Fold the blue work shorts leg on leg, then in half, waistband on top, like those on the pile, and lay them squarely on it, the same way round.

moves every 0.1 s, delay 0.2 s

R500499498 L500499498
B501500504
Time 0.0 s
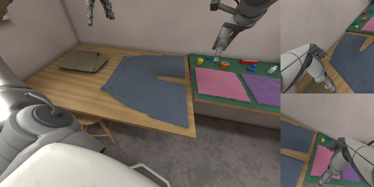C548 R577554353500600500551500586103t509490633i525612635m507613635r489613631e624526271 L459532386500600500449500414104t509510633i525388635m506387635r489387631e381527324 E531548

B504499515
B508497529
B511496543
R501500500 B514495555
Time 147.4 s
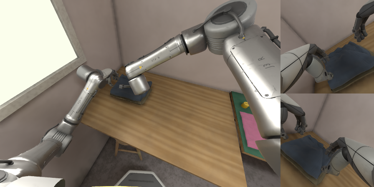C548 R496626374492597524514477596046t513520634i525582636m507582635r489583632e561525329 L456626389515597520465524409046t513480634i525418635m507418635r489418632e407627288 E503548

R516490487498500499500t498490499i500511500m500511500r500511500 L506491491t498510499i500489500m500489500r500490500
R517490486t498489500i500511500m500511500r500511500 L506491490499500501500t498511499i500489500m500489500r500490500
R518491485498500499500t498489500i500510500m500511500r500511500 L507490490499499501500t498511500i500490500m500490500r500490500
R519491485498501499500t498490500i500510500m500510500r500510500 L507490490t498511500i500490500m500490500r500490500
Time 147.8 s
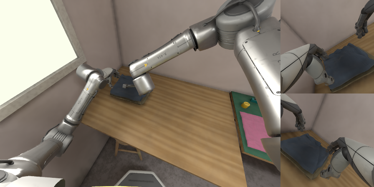C548 R503621369494597521514480597077t511505634i525598636m507598635r489599632e568519327 L458622386515597520466524409077t511495634i525402636m507402635r489402631e407627288 E503548

R520492485498501499500t499491499i500506500m500509500r500509500 L507491490t499509499i500492499m500491500r500491500
R520493484498500499500i500505499 L506492489i500495499m500494500r500494500
R521493483498500499500 L507493488499499500500
R522493483498500499500 L507493488
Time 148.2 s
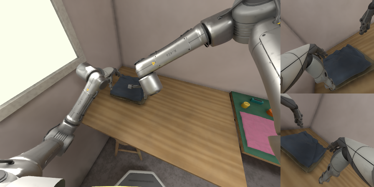C548 R510618364495598520515481597101t509492634i525610636m507610635r489611632e572515325 L460619382514597519467523409102t509508634i525390635m507390635r489390631e408628289 E503548

R522494483e515490493 L507493488
R522495482498500499500 L507494487
R522495482 L507494487499499501500
R522495482498501499500 L507495487
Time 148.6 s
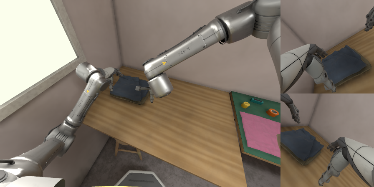C548 R519616357496598517514483598103t509490633i525612635m507612635r489613632e580511322 L463617378514597519468522408104t509510633i525388635m507388635r489387631e409628289 E503548

R523495482 L507494486
R523495482498500498500 L507495486499500500500
R522495482 L506495486499500501500
R521496482499500499500 L506495486499499501500
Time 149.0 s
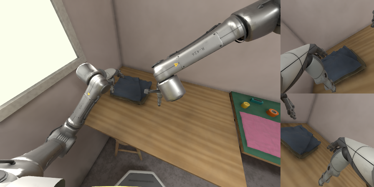C548 R528614350497599515515485598103t509490633i525612635m507612635r489613632e587508319 L465615373513597518469522408104t509510633i525388635m507388635r489387631e410629288 E503548

R521497483498500499500 L506495486
R522497483 L506496487
R521497483499501499500 L505496487499500500500
R519497484499501499500e514494490 L505497487
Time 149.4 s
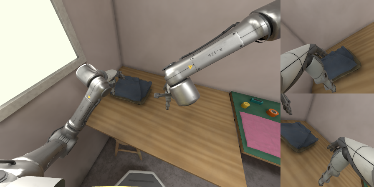C548 R538613342499599513514488598103t509490633i525612635m507612635r489613632e598505313 L468613367512598517469520407104t509510633i525388635m507388635r489387631e412630288 E503548

R518497485 L505497487499500501500
R518497485498500499500 L504497487
R517498486 L504497488499499501500
R516498487499500499500 L504498489e507503499
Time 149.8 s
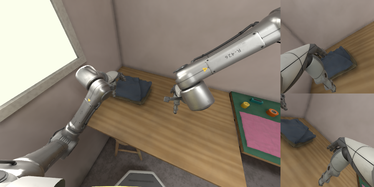C548 R547612335499599512515489598103t509490633i525612635m507612635r489613632e604503308 L470612361511598516469519407104t509510633i525388635m507388635r489387631e413631288 E503548

R515499488499500499500 L504498490
R513499488 L503499490
R512499489 L502499491
R511499490499500499500 L502499492
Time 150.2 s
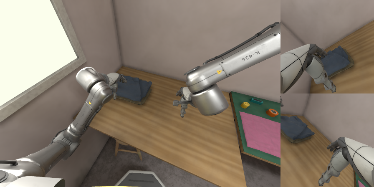C548 R553612330500600510514490598103t509490633i525612635m507612635r489613632e610502303 L471612357511598516470518406104t509510633i525388635m507388635r489387631e415632287 E503548

R509499493 L502499493
R508499495 L502499493
R506499496499500500500 L501499495499499500500
hold
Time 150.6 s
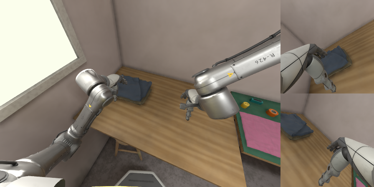C548 R558611327501600509514491599103t509490633i525612635m507612635r489613632e615502300 L472612354511598516470518406104t509510633i525388635m507388635r489387631e415633286 E503548

hold
hold
hold
hold
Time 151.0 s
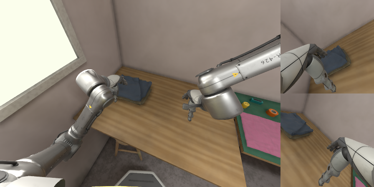C548 R559611327501600508514492599103t509490633i525612635m507612635r489613632e616502299 L473612354511598515471517406104t509510633i525388635m507388635r489387631e416633286 E503548

L499499499
L498499499
hold
hold
hold
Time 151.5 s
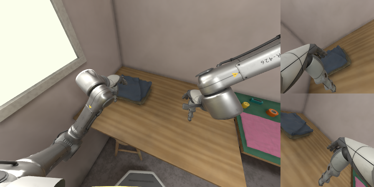C548 R559611326501600508514492599103t509490633i525612635m507612635r489613632e616502299 L472612354511598515471517406104t509510633i525388635m507388635r489387631e415633286 E503548

hold
hold
hold
hold
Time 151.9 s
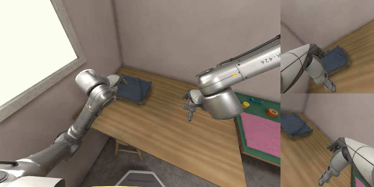C548 R559611326501600508514492599103t509490633i525612635m507612635r489613632e616502299 L472612354511598515471517406104t509510633i525388635m507388635r489387631e415633286 E503548

hold
hold
hold
hold
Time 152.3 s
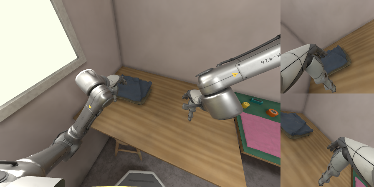C548 R559611326501600508514492599103t509490633i525612635m507612635r489613632e616502299 L472612354511598515471517406104t509510633i525388635m507388635r489387631e416633286 E503548

done
